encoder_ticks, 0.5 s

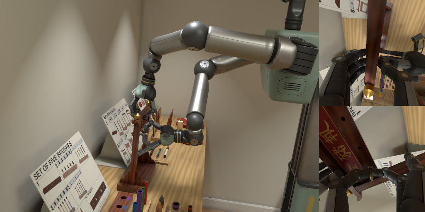R joints 72 -15 -135 71 -63 -91 36, 619 66 254, 100 2 -7, -8 34 -94, 0, tips 0 -11 128, 23 78 145, 0 6 129, -23 89 140. L joints 98 9 -110 72 -71 7 154, 634 41 329, 13 -1 -99, -99 0 -13, 20, tips 0 20 144, 23 -18 146, 0 -18 147, -23 -18 147. Torso joints 928. Base. Camera 365 1404 743, 13 -96 -25, -98 -16 9
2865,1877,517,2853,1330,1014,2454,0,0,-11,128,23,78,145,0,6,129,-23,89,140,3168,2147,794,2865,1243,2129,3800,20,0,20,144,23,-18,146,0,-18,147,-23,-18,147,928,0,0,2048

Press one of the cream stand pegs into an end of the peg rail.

2859,1895,539,2873,1346,990,2422,0,0,-7,126,23,78,145,0,-1,126,-23,89,139,3168,2143,793,2859,1240,2135,3796,5,0,-4,132,23,-3,141,0,-2,141,-23,-2,141,928,0,0,2048
